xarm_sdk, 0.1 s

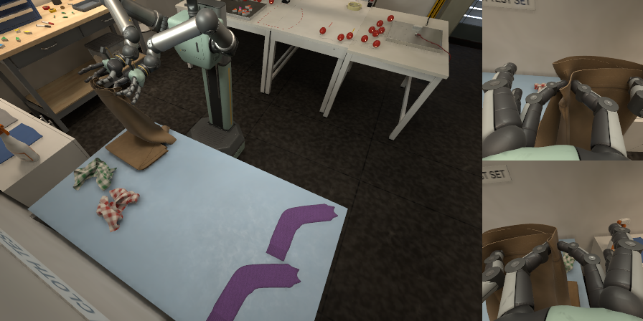R 734 -64 1204, 99 0 -13, 0 -100 1, 2, tips 0 -22 143, 23 78 145, 0 -2 143, -23 78 145. L 731 73 1190, 99 1 -13, 1 -100 0, 1, tips 0 20 144, 23 -77 145, 0 2 145, -23 -77 146. Base. Camera 1204 968 1824, -52 -30 -80, -49 87 0
right.set_servo_cartesian([733.6, -64.2, 1203.9, 177.4, -82.8, 2.8])
right.set_gripper_position(14)
right.move_thumb(0.0, -22.1, 143.5)
right.move_index(23.0, 77.6, 145.1)
right.move_middle(0.0, -2.3, 143.4)
right.move_ring(-23.0, 77.7, 144.9)
left.set_servo_cartesian([731.3, 73.0, 1190.2, -177.9, -82.7, -1.4])
left.set_gripper_position(7)
left.move_thumb(0.0, 20.3, 144.1)
left.move_index(23.0, -77.5, 145.1)
left.move_middle(0.0, 1.6, 144.8)
left.move_ring(-23.0, -77.4, 145.5)
base.move(0.0, 0.0, 0.0)

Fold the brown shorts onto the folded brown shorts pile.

right.set_servo_cartesian([749.6, -66.8, 1193.9, 177.6, -82.4, 2.7])
right.set_gripper_position(0)
right.move_thumb(0.0, -8.4, 138.6)
right.move_index(23.0, 77.7, 145.0)
right.move_middle(0.0, -20.0, 132.1)
right.move_ring(-23.0, 77.8, 144.8)
left.set_servo_cartesian([746.9, 69.6, 1180.1, -178.7, -82.0, -0.7])
left.set_gripper_position(0)
left.move_thumb(0.0, 5.6, 138.8)
left.move_index(23.0, -77.5, 145.5)
left.move_middle(0.0, 22.6, 131.6)
left.move_ring(-23.0, -78.1, 144.9)
base.move(0.0, -0.1, 0.0)
